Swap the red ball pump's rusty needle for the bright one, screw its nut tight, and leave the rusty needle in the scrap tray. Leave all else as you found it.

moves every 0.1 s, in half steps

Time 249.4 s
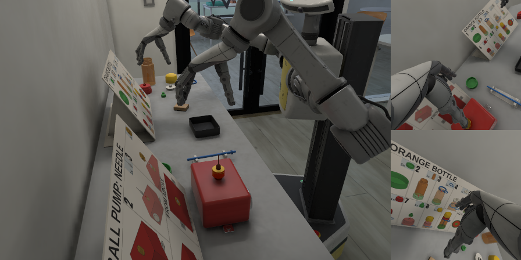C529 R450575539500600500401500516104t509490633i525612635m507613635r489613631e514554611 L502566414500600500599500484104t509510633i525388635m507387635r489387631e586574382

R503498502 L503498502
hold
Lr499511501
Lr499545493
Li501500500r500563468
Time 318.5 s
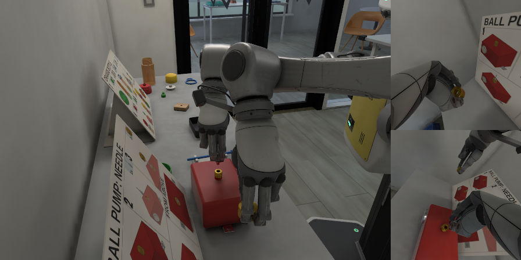C529 R509596395501600500484500401002t517540634i526559636m507558635r489547561e545567497 L518584338500600500490500599024t515471634i526431635m507431635r489454560e589524314

R504512501t498507498i498495498
Rt498507498
Rt498507498i499495498
Rt498508497
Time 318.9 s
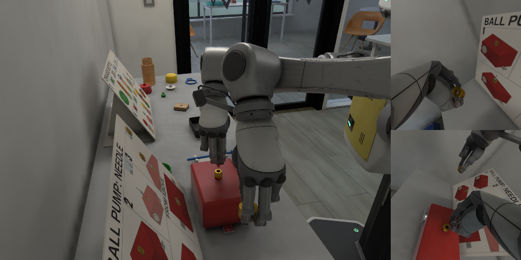C529 R509597395500600500484500401002t517539634i526559635m507558635r489547561e545569498 L518584338500600500490500599024t515471634i526431635m507431635r489454560e589524314

Rt498508497
R501496504t498507497
Rt498507498
Rt498507498
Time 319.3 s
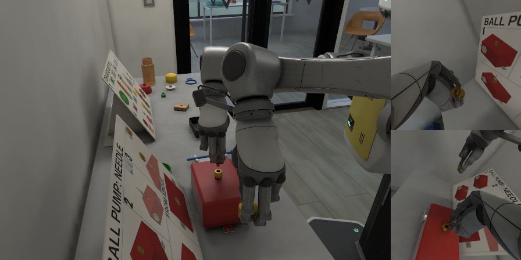C529 R508597395500600500484500401002t517539634i526558635m507557635r489547561e545568498 L518584338500600500490500599024t515471634i526431635m507431635r489454560e589524314

Rt498507498
Rt498508498
Rt498508498
Rt498507498
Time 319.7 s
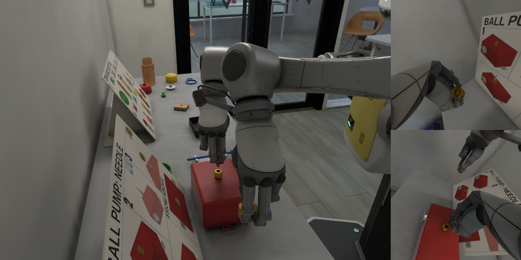C529 R508597395500600500484500401002t517539634i526558635m507558635r489547561e545568498 L518584338500600500490500599024t515471634i526431635m507431635r489454560e589524314

Rt498507497
Rt498507497
Rt498507498
Rt498507498
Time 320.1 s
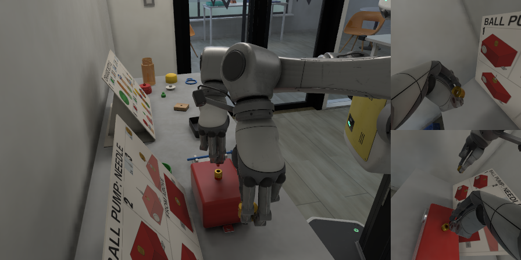C529 R508597395500600500484500401002t517539634i526558635m507557635r489547561e545568498 L518584338500600500490500599024t515471634i526431635m507431635r489454560e589524314

R504500501t498507498
R504504501t498507498 Lt503486497i498508498
R504508501t498507498
R504510501t498507498
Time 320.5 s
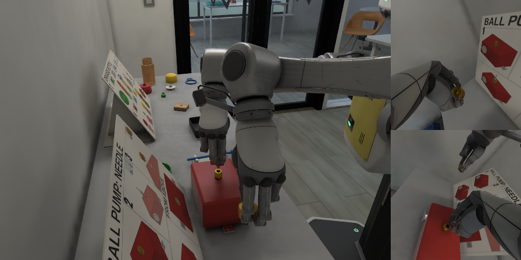C529 R509598395500600500484500401002t517539634i526558635m507557635r489547561e545569498 L518584338500600500490500599024t515471634i526431636m507431635r489454560e589524314

R504510501t498507498
R502508502t498507498
R502508502t498507498
R502508502t498507498
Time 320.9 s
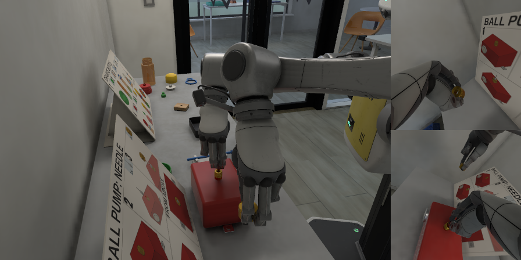C529 R509601395501600500484500401002t517539634i526558635m507557635r489547561e545571498 L518584338500600500490500599024t515471635i526431636m507431635r489454560e589524314

R503508504t498507498
R503510504t498507498
R502510502t498507498
R502510502t498508498m499497498
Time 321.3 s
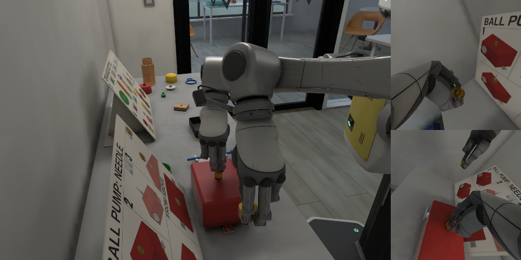C529 R509603395500600500484500401002t517539634i526558635m507557635r489547561e544572499 L518584338500600500490500599024t515471635i526431636m507431635r489454560e589524314

R502508502t498508498
Rt498508497
Rt498509497
Rt498510497i498495498m500497499
Rt498510497
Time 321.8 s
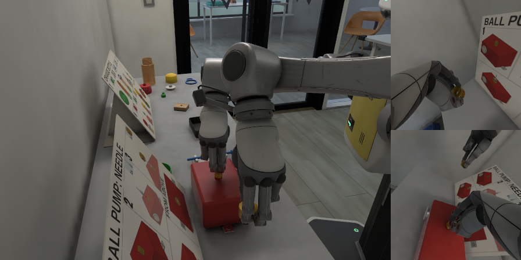C529 R509604395500600500484500401002t517539634i525558635m506557635r489547561e544573499 L518584338500600500490500599024t515471635i526431636m507431635r489454560e589524314

Rt499506498i499497499m500498499
R502500502t500501500i501500500m500500499
R502498502t500499500m500501500
Ri500501500m500501500
R502490502t500499500m500501501
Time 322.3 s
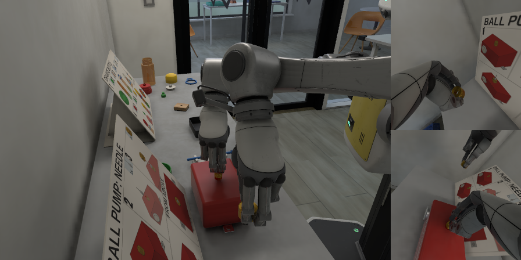C529 R509604395501600500484500401005t516538634i526559635m506558634r489547561e544573499 L518584338500600500490500599024t515471635i526431636m507431635r489454560e589524314

R503476504t500499500i500502500m500502500
R503458504t499496500i500505500m500505500
R503438504t499492499i500511499m500512500r500498505
R510428518t498490500i500512500m500513501r500499506 L501498514
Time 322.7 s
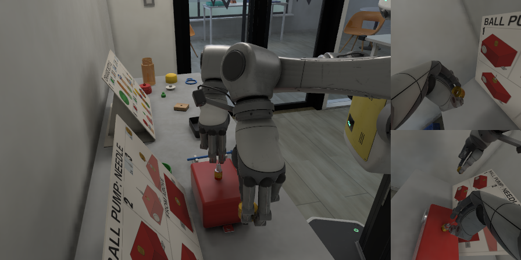C529 R509594395500600500484500401019t516532634i526568635m506567635r489545564e545568498 L518584338500600500490500599024t515471635i526431636m507431635r489454560e589524314

R525432552t499493500r500499506 L496498540
R537450588t500497500r500499505e503478583 L492496571
R544472611500500500500r500498504 L489494594
R548488621r500499503 L486496607
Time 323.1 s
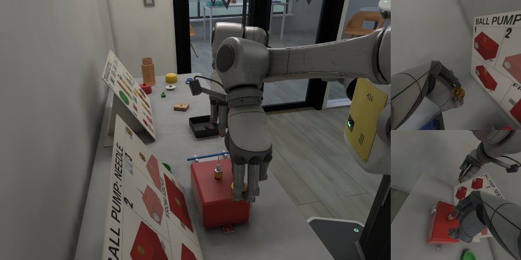C529 R517585414499600500484499401030t515527634i526573635m506573635r489544570e546564514 L515584354500600499490501599024t515471635i526431636m507431635r489454560e582518323

R548496621 L484498610e444454583
R550498620r500500501 L485500612e446458591
R552496620 L485498613e446466593
R549496616 L487496613e448474593
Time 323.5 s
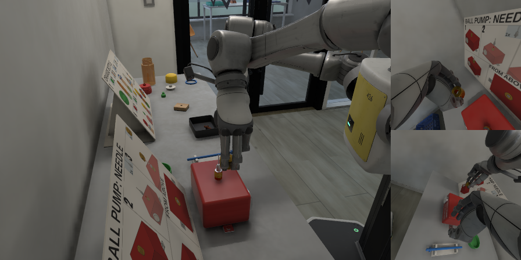C529 R527584439499600499484499401030t515527634i526573635m506573635r489544571e552567539 L512584378500600499490501599024t515471635i526431636m507431635r489454560e571509342

R545496609 L486496607e454480591
R540498594m501501500 L488504588
R532498573 L492518561
R520498547 L496524531
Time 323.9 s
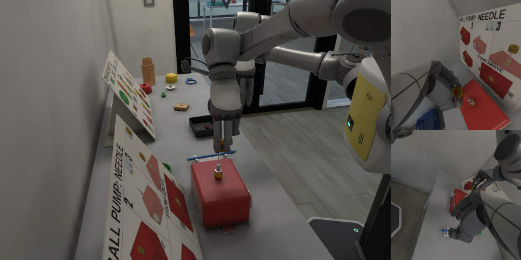C529 R534584457499600499484499401030t515527634i526573635m507574636r489544571e561569557 L509587394500600499490501599024t515471635i526431636m507431635r489454560e563507358

R510498518 L500514510
hold
R502500500502500500500
hold
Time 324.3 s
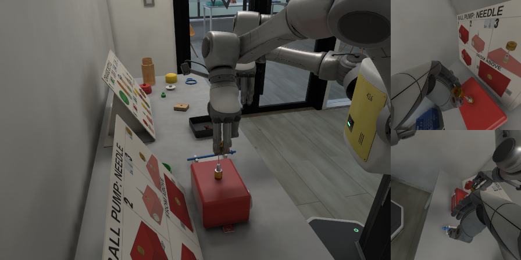C529 R535584459500600500484500401030t515527634i526573635m507574636r489544571e563569559 L509588395500600500490500599024t515471635i526431636m507431635r489454560e562507359

hold
R502498500
hold
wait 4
L502498498
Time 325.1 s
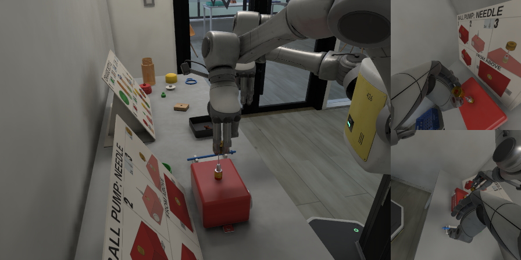C529 R535584459500600500484500401030t515527634i526573635m507574636r489544571e562569559 L509588395500600500490500599024t515471635i526431636m507431635r489454560e562507359

R504498497
hold
hold
hold
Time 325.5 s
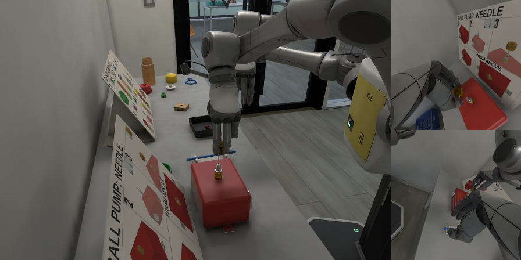C529 R535584458500600500484500401030t515527634i526573635m507574636r489544571e562569559 L509588395500600500490500599024t515471635i526431636m507431635r489454560e562507359

L502514502
L502530502
L502538502
L502536500
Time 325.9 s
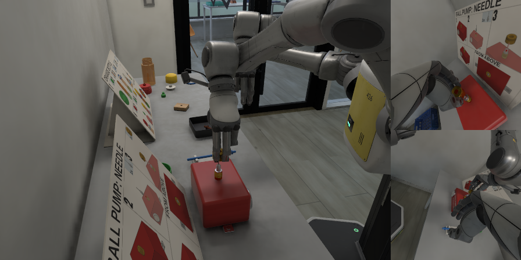C529 R535584458500600500484500401030t515527634i526573635m507574636r489544571e562569559 L509594395500600500490500599024t515471635i526431636m507431635r489454560e560509359

L502534500
L502528500
L502516500
hold
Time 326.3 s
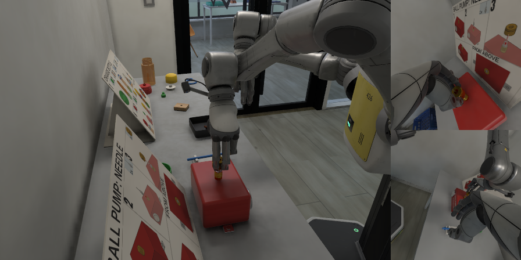C529 R535584458500600500484500401030t515527634i526573635m507574636r489544571e562569559 L509600395500600500490500599024t515471635i526431636m507431635r489454560e557511360

hold
hold
L504500501
L502504502t501487497
L502508502t501487497
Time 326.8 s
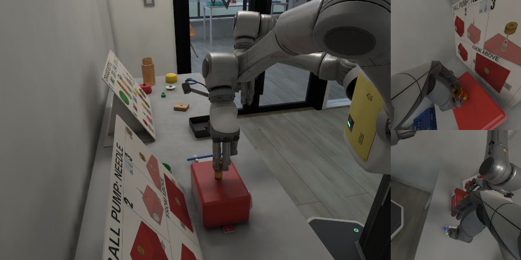C529 R535584458500600500484500401030t515527634i526573635m507574636r489544571e562569559 L509601395500600500490500599024t515471635i526431636m507431635r489454560e557511360

L502510500t501487497
L502508500t501487497m500504499
L502508500t501487497
L502508500t501487497
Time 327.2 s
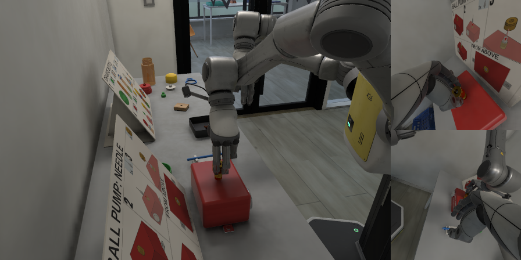C529 R535584458500600500484500401030t515527634i526573635m507574636r489544571e562569559 L509603395500600500490500599024t515471635i526431636m507430636r489454560e556512360

L502510500t501487497m500505498
L502510502t501487497
L504510501t501487497
L504506499t501487497
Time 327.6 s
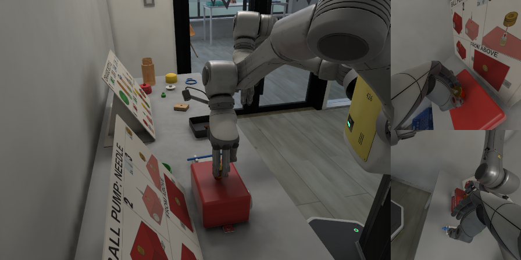C529 R535584458500600500484500401030t515527634i526573635m507574636r489544571e562569559 L509605395500600500490500599024t515470634i526430636m507430635r489454560e555513360

L502498500t501487497
Lt501487497
Lt501487497
L504498501t501487497
Lt501487497
Lt501487497
Lt501487497
Lt501487497
L504500499500502500500t501487497
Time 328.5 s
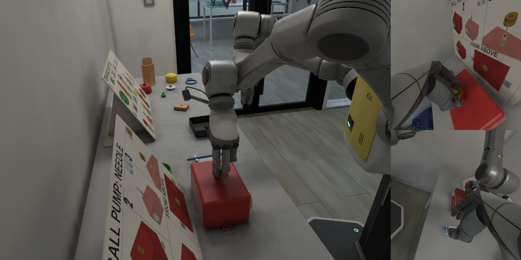C529 R535584458500600500484500401030t515527634i526573635m507574636r489544571e562569559 L509605395500600500490500599024t515470634i526430636m507430635r489454560e555513360

L504500499500532500500t501487497
L504500499500574500500t501487497
L504500499500602502500t501487497
L504500499500612502500t501487497e536522411
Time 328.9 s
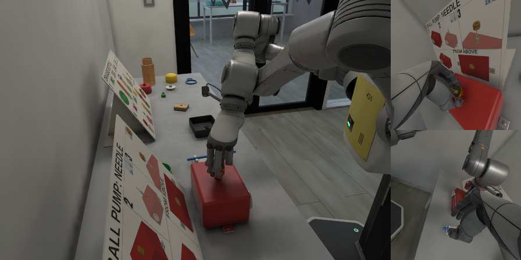C529 R535584458500600500484500401030t515527634i526573635m507574636r489544571e562569559 L509605395500600500544500590024t515470634i526430636m507430635r489454560e559514351

L504500499500614500500t501487497
L504500499502614500500t501487497e552546389
L504500499502614500500t500487497
L504500499502612502500t500487497
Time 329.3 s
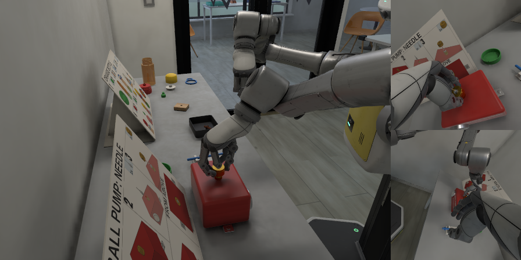C529 R535584458500600500484500401030t515527634i526573635m507574636r489544571e562569559 L509605395501600499596499528024t515470634i526430636m507430635r489454560e569523329

L504500501502612502500t500487497
L504500499502614502500t500487497
L504500499502606502500t500488497
L504500499502594502500t500488497
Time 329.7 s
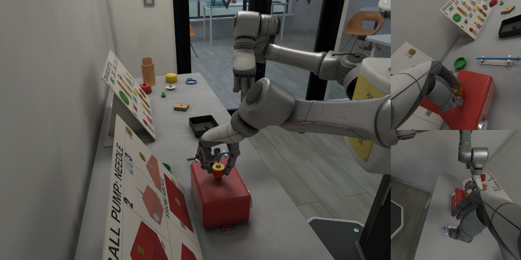C529 R535584458500600500484500401030t515527634i526573635m507574636r489544571e562569559 L509605395500600499588500452024t515470634i526430636m507430635r489454560e582534313

L504500499502586500500t500488497
L502500500500584500500t500488497e492510500
L502500500500584500500t500489497e474524501
L502500500500586500500t500488497e458534505
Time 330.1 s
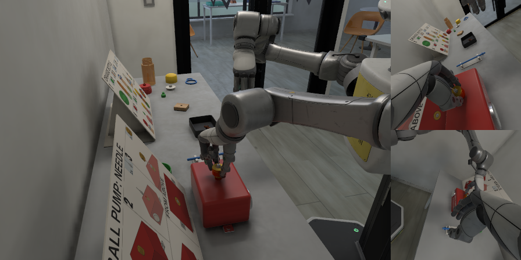C529 R535584458500600500484500401030t515527634i526573635m507574636r489544571e562569559 L509605395499600499551499414024t515469634i526430636m507429635r489454560e581537311

L502500500500598498500t500489497
L502500500502608498500t500489497
L502500502502614498500t499489497i499511497
L504498501500614498500t499489497
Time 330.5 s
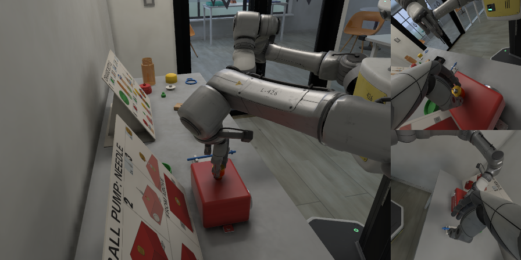C529 R535584458500600501484500401030t515527634i526573635m507574636r489544571e562569559 L509605395499600500467500405024t515470634i526430636m507429635r489454560e568542317

L504498501500614498500t499489497
L504500501498614498500t500488497i498509497e416520575
L504498501498612498500t500488497
L502498502498612498500t500487497i498508498e437502579
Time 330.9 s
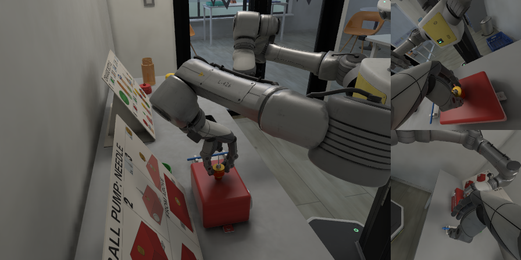C529 R535584458500600501484501401030t515527634i526573635m507574636r489544571e562569559 L509605395499600501408500461024t515471634i525431635m506431635r489454560e551546331

L502498500498612500500t500487497
L502498502496598501500t500487497e461502557
L502498502496556501500t500487497
Lt500486497
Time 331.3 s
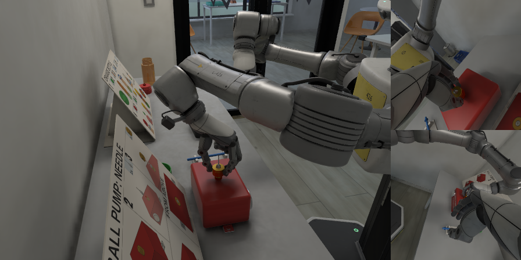C529 R535584458500600500484500401030t515527634i526573635m507574636r489544571e562569559 L509605395500600501401500516024t515471634i525431636m507431635r489454560e544546341

L504498499498502500500t500487497
Lt500486497
Lt500491498i500505499m500503499
L502500502t500498500i500501500m500501500
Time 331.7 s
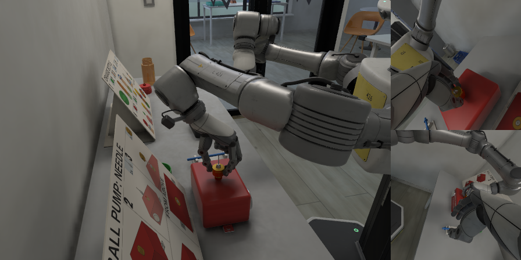C529 R535584458500600500484500401030t515527634i526573635m507574636r489544571e562569559 L509605395500600500401500516024t515472635i526431636m506431635r489454560e544546342

L502500502500486500500t500501500i500499500m500499500
L502500500500446500500
L502500500500410500500i499499500m500499500e529494461
L502498500500396500500t500501500i499499500m500498500
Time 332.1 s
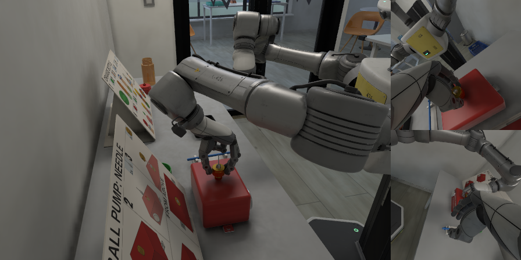C529 R535584458500600500484500401030t515527634i526573635m507574636r489544571e562569559 L509606395500600499404500471028t515473635i525429636m507429636r489454560e547546337

L502496500502394502500t500503500i500496500m500496500
L502498500502392502500t499505499i500492499m500493499r500502504e560490434
L502498500502392502500t500503500m500495500r500503507
L502496500502394502500i500497500r500503507e575484439
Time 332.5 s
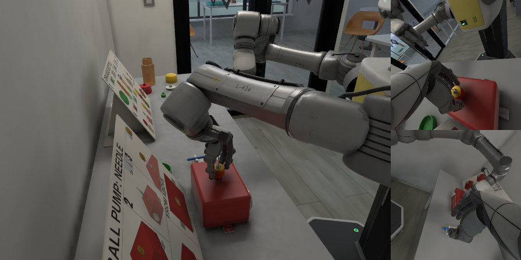C529 R535584458500600500484500401030t515527634i526573635m507574636r489544571e562569559 L509606395500600499453499412039t514477634i525422635m507422635r489456565e559543324

L504496499502394502500t500499500r500501506
L504496501502392502500r500500504
L502496502503394504500r500499503e571486459
L502496502503404504500
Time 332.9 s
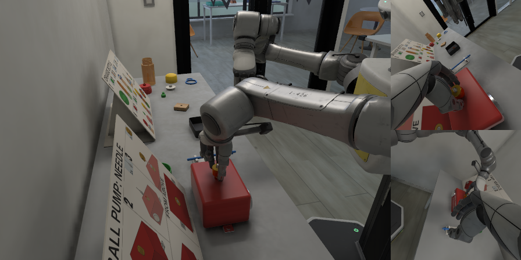C529 R535584458500600500484500401030t515527634i526573635m507574636r489544571e562569559 L509606394501600498528498404038t514476634i525422636m507422635r489457571e575540313

L505496503503412504500
L505498503503414504500
L503496504503416504500
L503496505501414504500
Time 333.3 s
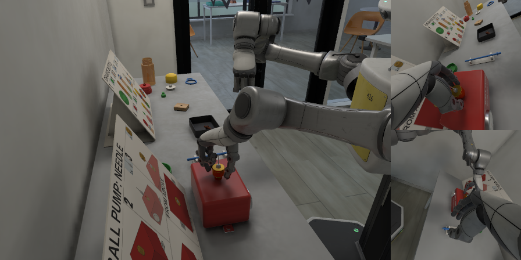C529 R535584458500600500484500401030t515527634i526573635m507574636r489544571e562569559 L509606394501600500574499433038t514476634i525422636m507422635r489456571e582540309

L503498504500406502500e477492515
L503498504500398502500
L503496504500394502500
L501498504498394502500e425464571
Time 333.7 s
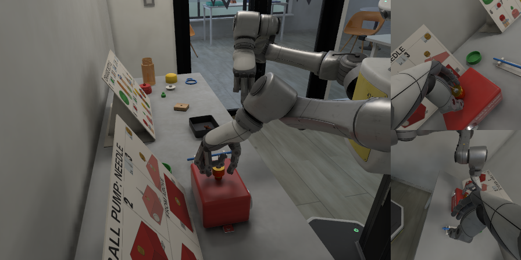C529 R535584458500600501484501401030t515527634i526573635m507574636r489544571e562569559 L509606394501600502600499509038t514476634i525422636m507422635r489456571e575537315

L501498504498394502500
L503496504496394501500
L503496504496392499500e428454605
L503496504496392499500
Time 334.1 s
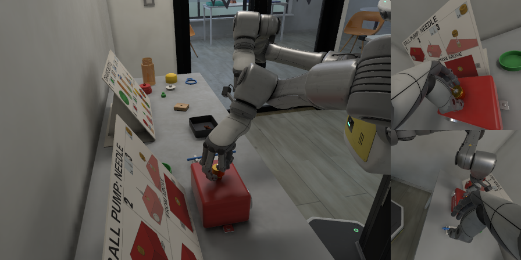C529 R535584458500600501484501401030t515527634i526573635m507574636r489544571e562569558 L509606395500600502564499577038t514476634i525422636m507422635r489456571e561529332

L503496504496394501500
L502496502498408498500e459480578
L502496502498446498500
hold
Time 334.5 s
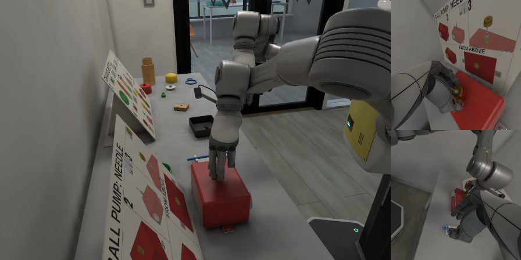C529 R535584458500600500484500401030t515527634i526573635m507574636r489544571e562569559 L509606395500600501516499599038t514476634i525422636m507422635r489456571e553524347

L502498500498496500500
L502498500
hold
Lt500497500i500503500m500503500
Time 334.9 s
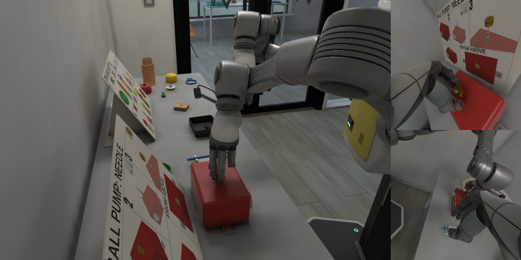C529 R535584458500600500484500401030t515527634i526573635m507574636r489544571e562569559 L509606395500600500516500599038t514476634i525422636m507422635r489456571e553524348

L502498500500502500500t501494500i500507500m500506500
L502498500500504500500t501491500i500510500m500509500
Lt502490500i500506500m500510500
L502498500500516500500t500501500i500502500m500505500
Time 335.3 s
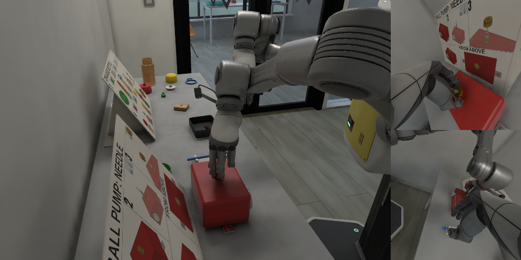C529 R535584458500600500484500401030t515527634i526573635m507574636r489544571e562569559 L509605395500600500518500598025t515471635i526429636m507431636r489456571e553524347

L502500500500554500500t500496499i500504499m500501499
L502500500500588500500t501491497i500506498m500502498r500500498
L504498499500604502500t501488497i499507498m500503498r500500497e542528420
L502498502500606502500t501488497m500504498r500500497
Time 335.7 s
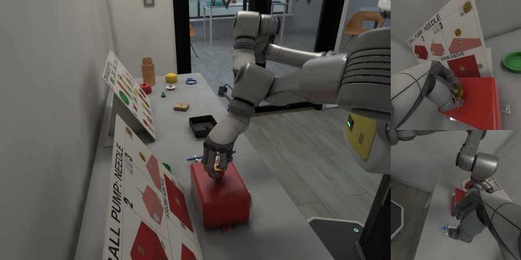C529 R535584458500600500484500401030t515527634i526573635m507574636r489544571e562569559 L509606395500600500573500568024t515471634i526430636m506430635r489456569e559527335

L502498502502606502500t501487497i499507498m500505498r500500497
L504498501502606502500t501488497r500500497
L504498501502606502500t501488497r500500497e575540419
L504498501502608500500t501488497r500499497
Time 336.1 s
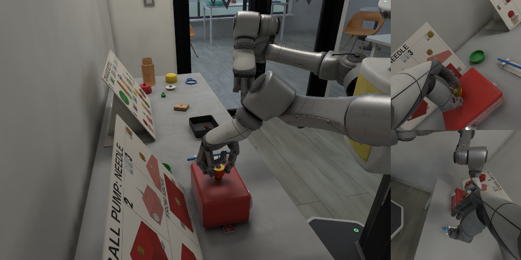C529 R535584458500600500484500401030t515527634i526573635m507574636r489544571e562569559 L509606395500600499600500497024t515470634i526430636m506430635r489456565e572536317

L504498501502608500500t501489497i498508498r500499497
L502498502502604502500
L502496502502596502500t501490498r500499497
L502498500502588500500t501490498
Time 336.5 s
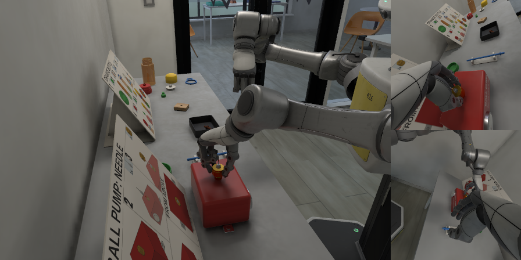C529 R535584458500600500484500401030t515527634i526573635m507574636r489544571e562569559 L509606395500600499572499431024t515470634i526429636m506430635r489455561e582540309

L502498500502584500500t501489498r500499498
L502496502502584500500t501490498r500499499e468510513
L502498502500586498500t501490498
L504498501500594498500t501490497
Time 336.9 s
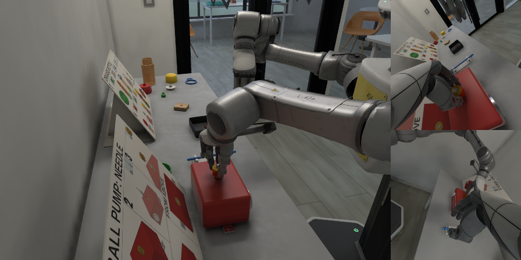C529 R535584458500600500484500401030t515527634i526573635m507574636r489544571e562569559 L509606394499600499517499402024t515469634i526429636m506430635r489454560e577541312

L505496503502604498500t501490497i499510497
L504496501501608496500t500490497
L504496501499606496500t501490498i499509498
L504496501498606498500t501489498e416516569
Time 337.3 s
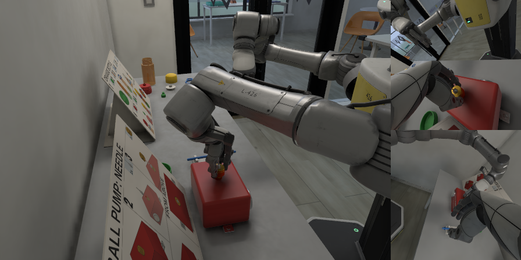C529 R534584458500600501484501401030t515527634i526573635m507574636r489544571e562569559 L509606395499600501443500418024t515470634i526430636m506430635r489454560e561546321

L504496501498606500500t501489497
L504496501498606500500t501488497e432508574
L504498499498606498500t501488497i499507498e440500576
L504496499496606499500t501488497
